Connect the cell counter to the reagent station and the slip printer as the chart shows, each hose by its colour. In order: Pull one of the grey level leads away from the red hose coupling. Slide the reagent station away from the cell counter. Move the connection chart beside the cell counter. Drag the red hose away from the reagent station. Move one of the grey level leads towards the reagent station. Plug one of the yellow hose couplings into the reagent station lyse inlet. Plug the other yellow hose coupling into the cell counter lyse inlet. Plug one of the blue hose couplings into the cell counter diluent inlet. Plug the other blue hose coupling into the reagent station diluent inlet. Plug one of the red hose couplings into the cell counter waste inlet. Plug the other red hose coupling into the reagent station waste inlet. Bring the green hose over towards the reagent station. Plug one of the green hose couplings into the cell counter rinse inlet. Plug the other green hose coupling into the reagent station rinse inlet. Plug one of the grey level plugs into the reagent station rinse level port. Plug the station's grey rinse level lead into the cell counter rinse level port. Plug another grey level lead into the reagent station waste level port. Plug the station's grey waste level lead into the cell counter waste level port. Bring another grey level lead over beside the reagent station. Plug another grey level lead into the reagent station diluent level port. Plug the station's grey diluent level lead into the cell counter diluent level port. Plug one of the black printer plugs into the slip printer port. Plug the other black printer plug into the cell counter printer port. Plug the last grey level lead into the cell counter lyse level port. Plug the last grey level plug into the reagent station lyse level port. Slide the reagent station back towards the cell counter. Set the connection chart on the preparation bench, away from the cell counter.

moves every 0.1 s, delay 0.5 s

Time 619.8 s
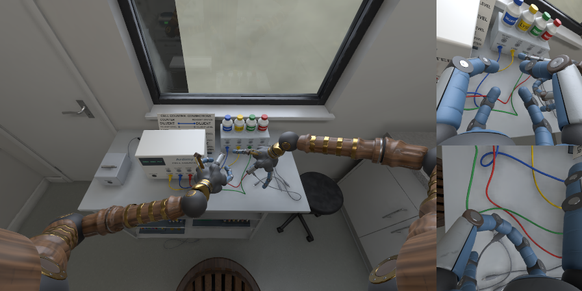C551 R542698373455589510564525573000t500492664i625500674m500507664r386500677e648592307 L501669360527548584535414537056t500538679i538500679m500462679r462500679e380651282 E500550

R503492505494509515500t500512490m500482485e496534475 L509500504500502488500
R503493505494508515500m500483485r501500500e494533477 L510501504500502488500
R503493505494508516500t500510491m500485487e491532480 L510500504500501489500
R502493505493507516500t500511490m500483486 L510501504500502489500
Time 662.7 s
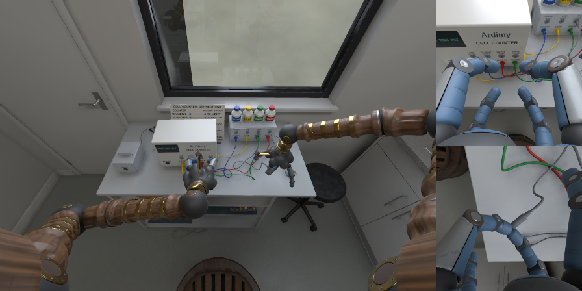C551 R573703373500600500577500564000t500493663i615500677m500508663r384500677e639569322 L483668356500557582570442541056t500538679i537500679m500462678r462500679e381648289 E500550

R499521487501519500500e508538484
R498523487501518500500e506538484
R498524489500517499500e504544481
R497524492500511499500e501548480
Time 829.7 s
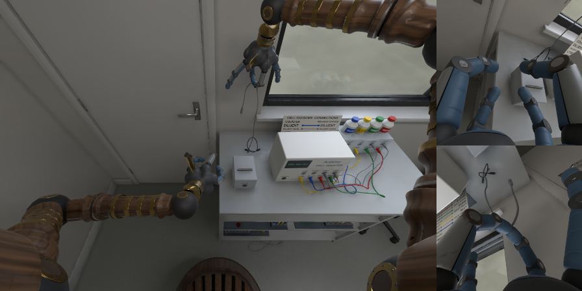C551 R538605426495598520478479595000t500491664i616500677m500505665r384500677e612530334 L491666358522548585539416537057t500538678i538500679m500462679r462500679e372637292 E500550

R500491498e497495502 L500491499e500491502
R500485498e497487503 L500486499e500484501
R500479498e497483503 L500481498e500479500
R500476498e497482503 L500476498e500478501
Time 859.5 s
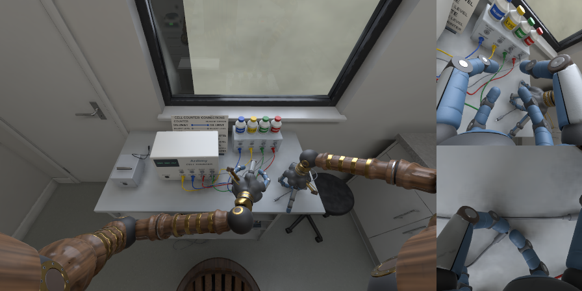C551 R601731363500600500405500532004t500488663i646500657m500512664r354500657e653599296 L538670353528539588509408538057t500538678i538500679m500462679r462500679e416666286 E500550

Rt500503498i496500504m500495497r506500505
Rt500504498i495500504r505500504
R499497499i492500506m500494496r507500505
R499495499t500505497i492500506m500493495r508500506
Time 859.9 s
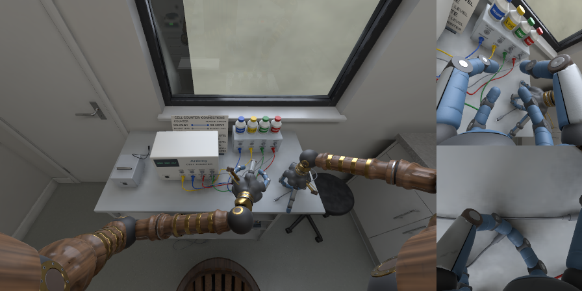C551 R601731363500600500405500532000t500491662i646500658m500507662r355500658e653599296 L538670353528539588509408538057t500538678i538500679m500462679r462500679e416666286 E500550

R499491499t500505496i492500506m500492494r508500505
R499486499t500506496i492500505m500491493r507500505
R499481499t500506495i492500505m500490492r508500505
R500479499500499500500t500507495i492500505r507500504
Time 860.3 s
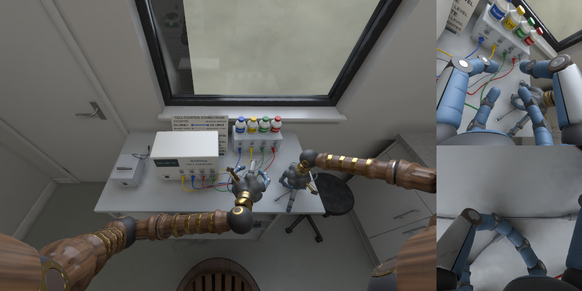C551 R601731363500600500405500532000t500492662i640500663m500507662r362500664e653599296 L538670353528539588509408538057t500538678i538500679m500462679r462500679e416666286 E500550

R499486499i492500505m500489492r508500505
Ri492500504r508500504
Ri494500503r507500504
Ri496500502m500489491r506500503
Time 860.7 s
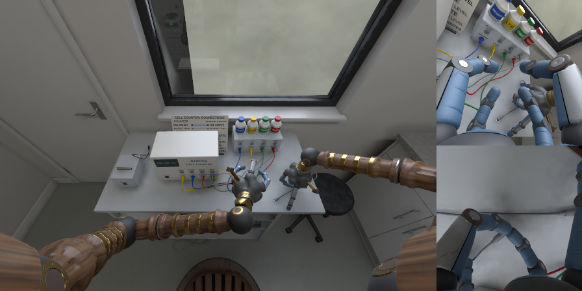C551 R601725363500600500405500532000t500492663i629500670m500507663r371500670e654596295 L538670353528539588509408538057t500538678i538500679m500462679r462500679e416666286 E500550

Ri496500502r504500502
hold
hold
R498494500500505502500t500508493m500487489
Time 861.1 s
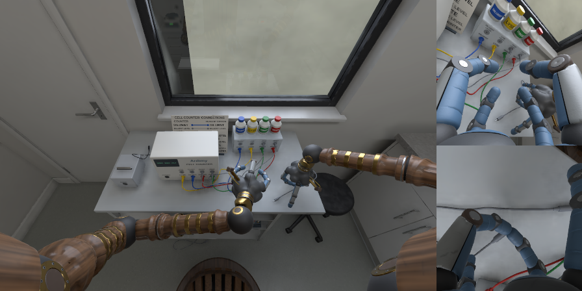C551 R601722363500600500405500531000t500492663i620500675m500507663r380500675e655594295 L538670353528539588509408538057t500538678i538500679m500462679r462500679e416666286 E500550

R496486501499512505500i499500500
R495482502498516507500t500509493
R494481502498516508500t500510491m500484486e505500490
R493481502497516508500t500512490m500481484e504500492
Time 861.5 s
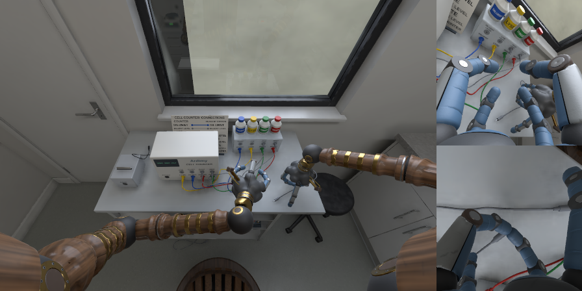C551 R601722363500600500405500531000t500492663i617500677m500507663r383500676e655594295 L538670353528539588509408538057t500538678i538500679m500462679r462500679e416666286 E500550

R493481503496517508500t500513489m500480482e504501491
R492482503496517508500t500514488i501500499m500479481r499500500e503504491
R492482503496516508500i503500499r498500499e502504493
R491484502495516508500t500515487i504500498m500478479r497500499e501505495
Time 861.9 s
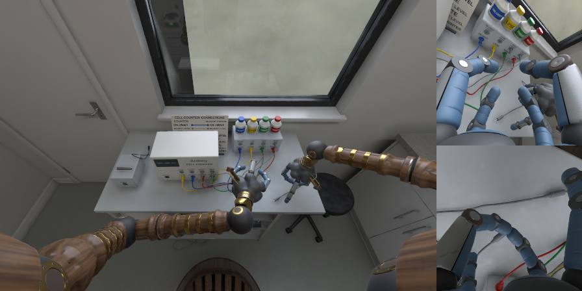C551 R599716364490599499414492550000t500492663i616500677m500507663r384500677e658594290 L538670353528539588509408538057t500538678i538500679m500462679r462500679e416666286 E500550

R491486502494516508500m500477479e500506496
R491487503494516508500t500515486m500477478r498500499e500507495
R491488502494516508500t500516486m500476477e499508497
R491488502493515508500
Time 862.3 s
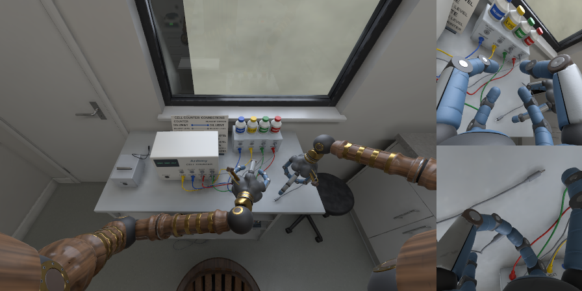C551 R596708366478597497431486571000t500492663i616500676m500507663r383500676e659594286 L537670353528539588509408538057t500538678i538500679m500462679r462500679e416666286 E500550

R491488502492515508500t500517484i499500501m500475475r501500500
R490489503492515507500
R489490502492515507500i498500501m500473474r502500501
R489489502491515507500
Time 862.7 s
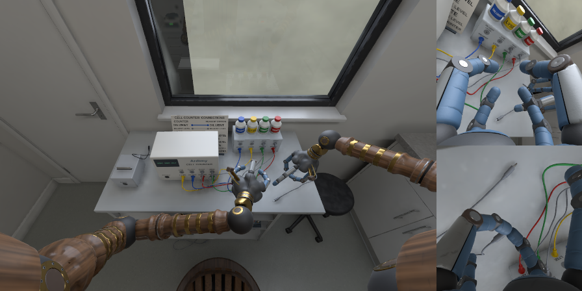C551 R592702367465594495453487587000t500492663i620500675m500507663r380500675e660596284 L537670353528539588509408538057t500538678i538500679m500462679r462500679e416666286 E500550

R489490502490514507500t500518483i497500501m500473473r502500501e497506502
R488491502490514508500e496506504
R488491503490514508500
R487491502490513507500
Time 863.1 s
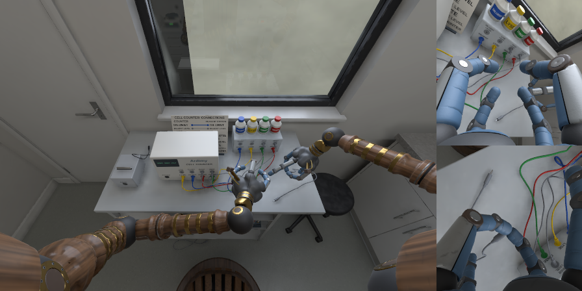C551 R587697368453588493475495597000t500493663i619500676m500507663r381500676e659600283 L537670353528539588509408538057t500538678i538500679m500462679r462500679e416666286 E500550

R487492502489513507500
R487493502488513507500
R487494502488512507500
R487494502488512507500
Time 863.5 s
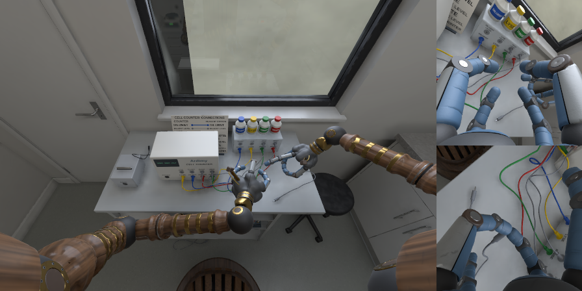C551 R582693370442581491497509600000t500493663i616500676m500507663r383500676e658602283 L537670353528539588509408538057t500538678i538500679m500462679r462500679e416666286 E500550

R487495501487512507500e495507505
R487496501487511506500 L498503497501499497500
R487496501487511506500 L496509494502498492500
R486496501486511507500 L494512493502497488500
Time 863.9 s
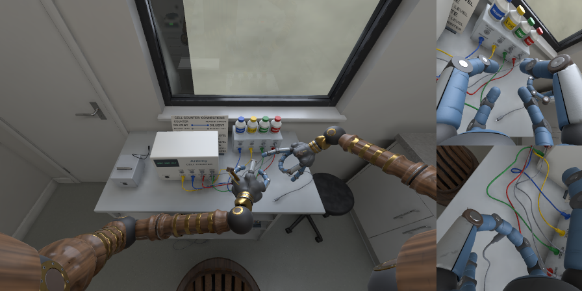C551 R577690371432573489514527595000t500493663i616500676m500507663r383500676e656606284 L537670353528539588509408538057t500538678i538500679m500462679r462500679e416666286 E500550

R486497501486510507500 L494513493502496487500
R486498501486509507500 L495512493502497487500
R487499502485509506500e492507508 L496511494502497487500
R487499502485509506500 L496511495503497486500
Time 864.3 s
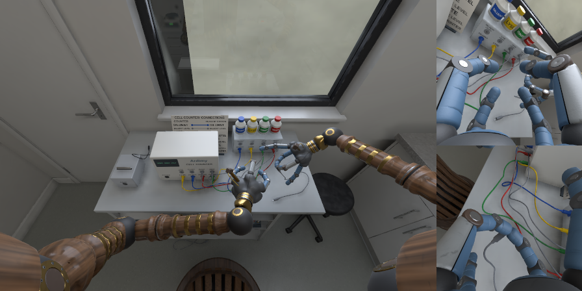C551 R571688372424564488527547584000t500493663i616500676m500507663r383500676e654609286 L537672352529536589504407537057t500538678i538500679m500462679r462500679e414666285 E500550

R486499501485509506500 L496511494503497486500
R485499501485508507500 L496510494502498486500e495502492
R486499502484507507500 L496510495502498487500e496502492
R486499502484507506500 L496511496502499487500e497501494
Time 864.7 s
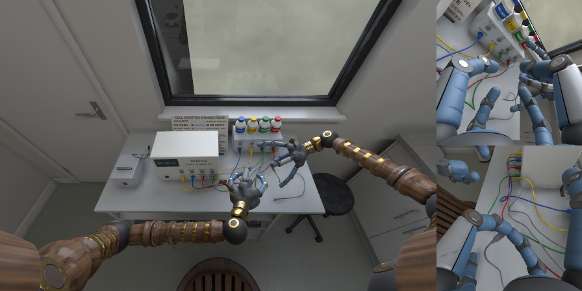C551 R565687373416553487532568566000t500493663i616500676m500507663r383500676e651613288 L535677350531527591483407533057t500538678i538500679m500462679r462500679e410666282 E500550

R486500502484506506500 L496512497502499486500
R482502505484506506500e482521506 L497511498502499486500
R475504509483506506500e475527509 L498511500502499486500
R472506510484505506500e471528512 L499511503502499486500
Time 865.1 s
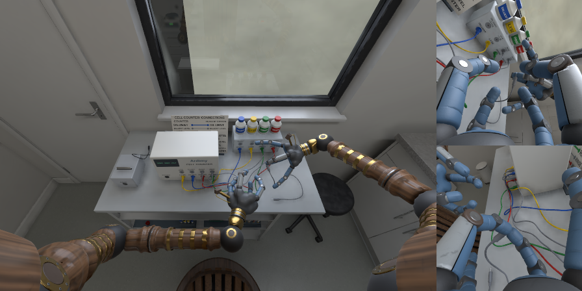C551 R559687374410541486532584544000t500493663i616500676m500507663r383500676e647618290 L534681348532517593463412529057t500538678i538500679m500462679r462500679e407667279 E500550

R474507511487504505500e473522515 L501511506502500486500
R481505508491502503500e480513512 L503509509502501487500
Re491505507 L503508510502501488500
R498500499t500516485i499500501m500475476r502500501 L502505507501500492500
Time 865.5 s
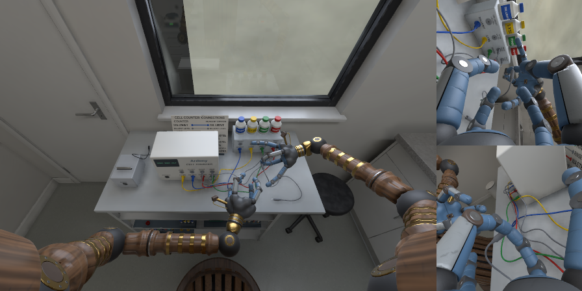C551 R551688377405529486526595518000t500493663i616500676m500507663r383500676e640626293 L533686348533507594444421525057t500538678i538500679m500462679r462500679e407667277 E500550

Rt500513489i496500502m500480482r505500502
Rt500509492i494500503m500485487r506500503
Rt500508493i497500501m500486489r503500501
Ri500500499r499500500
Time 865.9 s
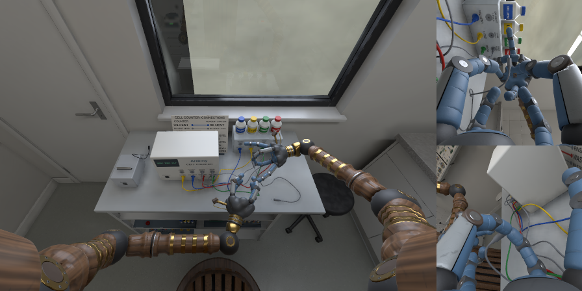C551 R544690380404522485522598503000t500493663i616500676m500507663r383500676e633632297 L535691352534497594429433523057t500538678i538500679m500462679r462500679e410669275 E500550

Ri502500499 L499500499
hold
Ri502500499r499500499 L500498500500500502500t500498500i498500500m500502500r502500500
L502495503499499508500t500496498i493500497m500507497r508500497
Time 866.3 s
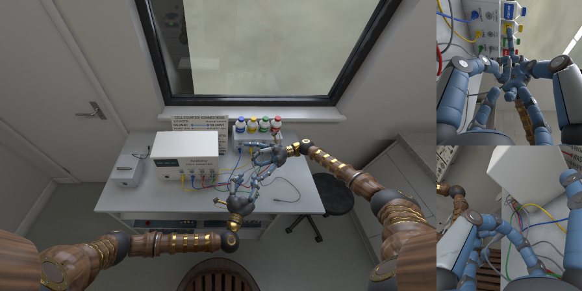C551 R544690380404522485522597503000t500492663i612500679m500507663r388500679e633632297 L535691353533496594428435523057t500538678i538500679m500462679r462500679e411669275 E500550

L503492506498499515500t500501500i500500501m500500501r501500500
L504492507497499518500t500497499i495500498m500505498r506500498
L504491507497499518500t500487495i482500492m500518492r519500492
L503491507497500517500t500502501i501500501m500499501r498500501e507502499
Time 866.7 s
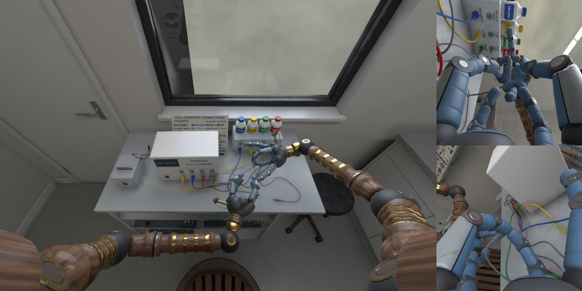C551 R544690380404522485522597503000t500492663i614500678m500507663r386500678e633632297 L535691353533497594429434523056t500538678i538500679m500462679r462500679e411669275 E500550

L503493509498500515500t500501500i499500500m500501500r500501500e508502498
L505498516499500509500t500507504i511500505m500489505r488500505e512503499
L507502522e514503499
L506503523r495500502e513503499
